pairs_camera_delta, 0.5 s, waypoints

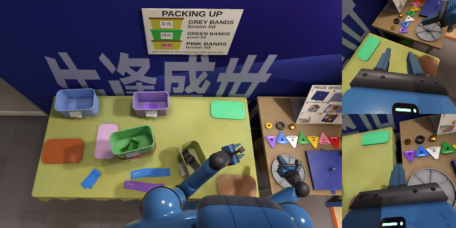R 615 252 1295, -5 -49 87, 100 -5 3, 0. L 358 190 1199, 67 -11 73, 30 95 -13, 45. Base. Camera 2247, 0 -38 -93

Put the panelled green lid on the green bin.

R: position x=+0 y=+23 z=+56 rotation rx=+0.0 ry=+0.1 rz=+0.0 grip=+1 | L: position x=-1 y=+23 z=+56 | base forward=+0 left=+0 turn_left=+0.0
